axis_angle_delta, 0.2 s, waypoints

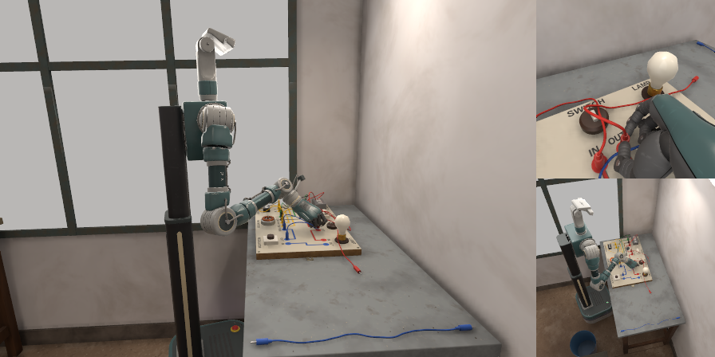R 459 -139 849, 46 23 -86, 44 -90 -1, 1, tips 18 35 106, 19 58 108, 7 46 63, -10 43 56, -22 42 51. Base. Camera -75 -1246 1323, 27 94 -22, 96 -28 -2

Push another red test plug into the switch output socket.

position: -0.2 0.0 -0.2; rotation: -0.45 0.89 0.05 9.5; gripper: 0.0; thumb: 0.1 0.9 -0.5; index: 0.1 -0.9 -0.5; middle: 0.0 0.0 -0.1; ring: 0.0 0.0 0.0; little: 0.0 0.0 0.0
base: 0.0 0.0 0.0
